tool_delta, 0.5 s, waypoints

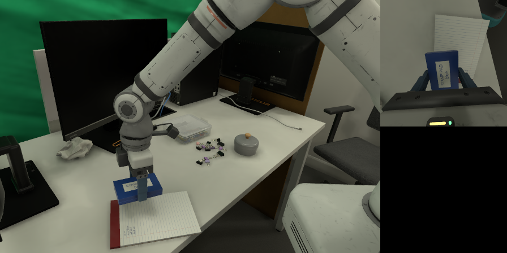R -104 435 512, 0 100 0, 42 0 -91, 70. Camera 1250, 3 45 89, 100 -6 0

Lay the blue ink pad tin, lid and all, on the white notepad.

R526544520499500500496
